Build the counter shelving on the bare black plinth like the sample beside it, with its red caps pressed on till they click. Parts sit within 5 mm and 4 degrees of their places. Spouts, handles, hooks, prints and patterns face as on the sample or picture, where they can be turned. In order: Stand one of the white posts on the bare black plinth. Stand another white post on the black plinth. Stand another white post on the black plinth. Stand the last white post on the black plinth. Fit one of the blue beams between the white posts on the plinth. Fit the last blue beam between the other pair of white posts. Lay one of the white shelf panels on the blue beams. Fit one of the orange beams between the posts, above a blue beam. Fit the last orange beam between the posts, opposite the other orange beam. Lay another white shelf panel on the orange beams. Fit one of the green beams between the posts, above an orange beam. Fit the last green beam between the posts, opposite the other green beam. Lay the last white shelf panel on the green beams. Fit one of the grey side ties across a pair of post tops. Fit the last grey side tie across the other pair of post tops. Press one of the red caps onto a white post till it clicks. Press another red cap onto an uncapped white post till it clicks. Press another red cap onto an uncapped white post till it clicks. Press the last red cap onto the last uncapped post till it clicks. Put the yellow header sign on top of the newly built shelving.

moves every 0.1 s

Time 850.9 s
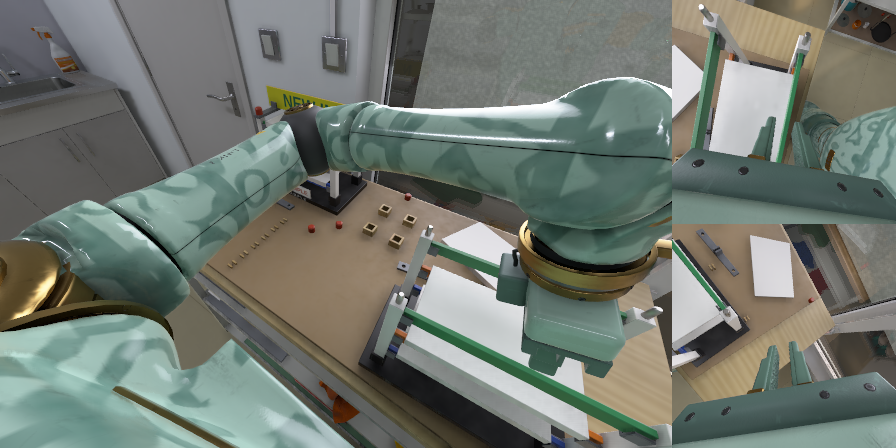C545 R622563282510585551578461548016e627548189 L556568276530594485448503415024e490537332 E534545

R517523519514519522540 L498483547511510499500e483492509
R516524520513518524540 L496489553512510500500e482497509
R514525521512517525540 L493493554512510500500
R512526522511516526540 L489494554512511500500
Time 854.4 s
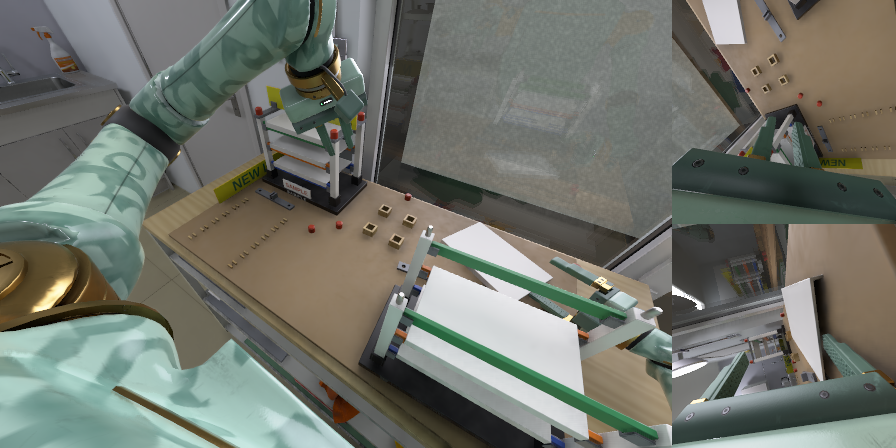C545 R618619330456515588506599487103e598591228 L502554354524591535407532480024e428541339 E534545

R495500508
R495500508
R496500508
R496500507501500500482
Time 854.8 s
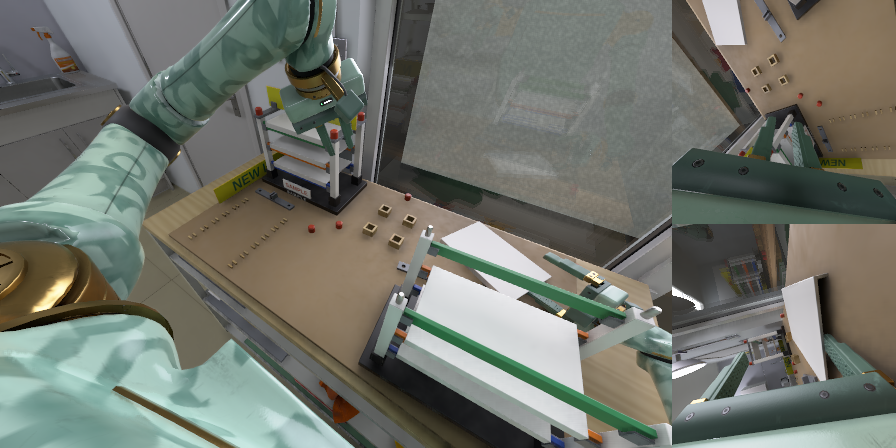C545 R617619333456515588506599486103e597590231 L502554354524591535407532480024e428541340 E534545

R497501505
R498502502500500500470
R500502499
R501502498500500500481 L500499499
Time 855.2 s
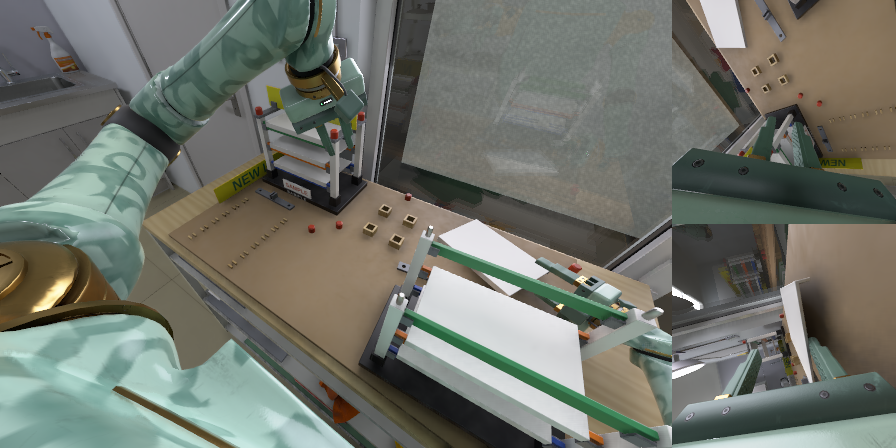C545 R616620334456515588506599486066e597590232 L502554354524591535407532480024e428541339 E534545

R501502499
R500502499501500500480
R500502499
R500503499500500500482
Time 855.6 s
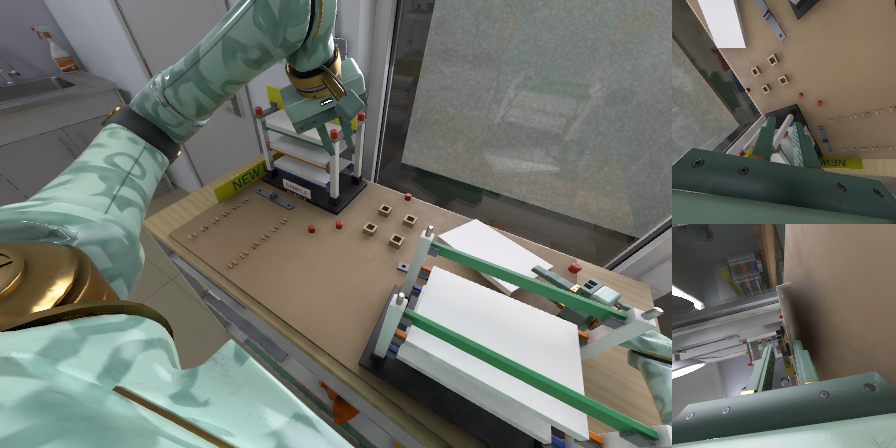C545 R616621334456514589506599487027e597589233 L502554354524591535407532480024e428541339 E534545

R500502499
R500503499
hold
hold
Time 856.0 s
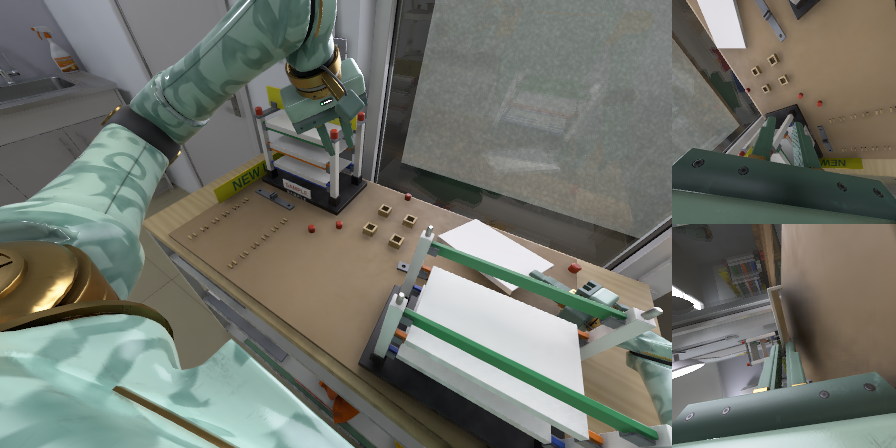C545 R616622334456514589506599487008e597589234 L502554354524591535407532480024e428541339 E534545

hold
R500499499500500500492
hold
hold
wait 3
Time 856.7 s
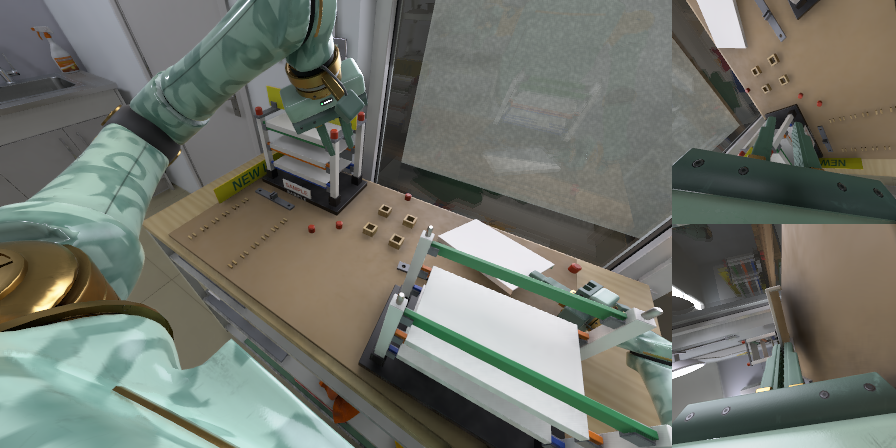C545 R616622334456514589506599487003e597589233 L502554354524591535407532480024e428541339 E534545

R501494497502500501500
R502487495505500502500
R503482493508500504500
R502479493508500504500
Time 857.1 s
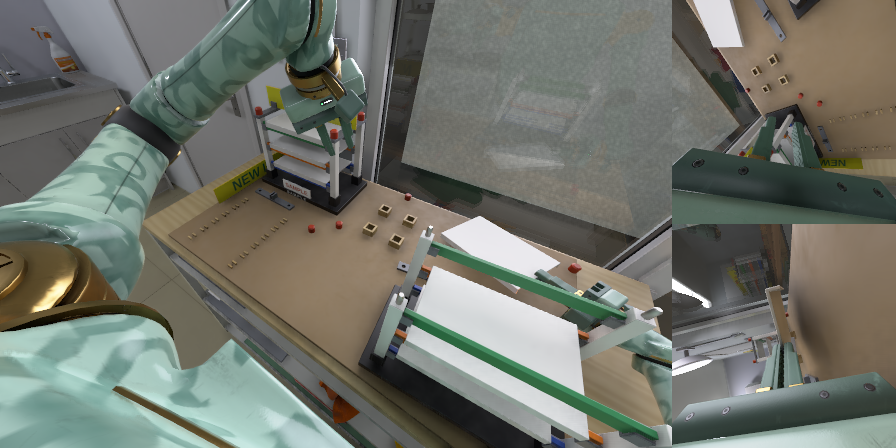C545 R617618332455508589503600493003e597590231 L502554354524591535407532480024e428541339 E534545

R501475494506499503500
R498469494503497502500e501507489
R496465493502496501500
R494463491502495501500
